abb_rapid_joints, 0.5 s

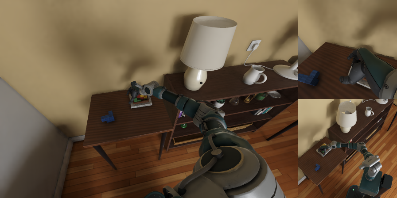R joints 35 47 -40 76 65 -35 41, 664 -254 104, 19 58 -79, 95 -31 0, 46, tips 15 5 124, 15 88 125, 6 44 74, -10 40 66, -21 39 59. Torso joints 719. Base. Head -34 47. Camera 119 -50 700, 56 -38 -73, -56 -83 0
MoveAbsJ [34.7,47.1,-39.9,76.2,64.5,-34.9,40.5], vmax, fine, tool0;
g_MoveTo 45.6;
Set_thumb [14.7,5.2,124.2];
Set_index [14.8,87.7,125.5];
Set_middle [6.0,43.7,74.1];
Set_ring [-9.6,40.1,65.7];
Set_little [-21.5,39.3,58.7];
Set_torso [718.6];
Set_base [0.0,0.0,0.0];
Set_head [-34.4,46.9];

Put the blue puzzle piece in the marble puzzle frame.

MoveAbsJ [31.8,39.5,-41.2,84.2,47.4,-36.8,53.6], vmax, fine, tool0;
Set_thumb [14.7,4.9,124.2];
Set_index [14.8,87.9,125.5];
Set_middle [6.1,43.8,73.8];
Set_ring [-9.7,40.1,65.8];
Set_little [-21.4,39.3,58.9];
Set_base [-0.1,0.1,0.0];
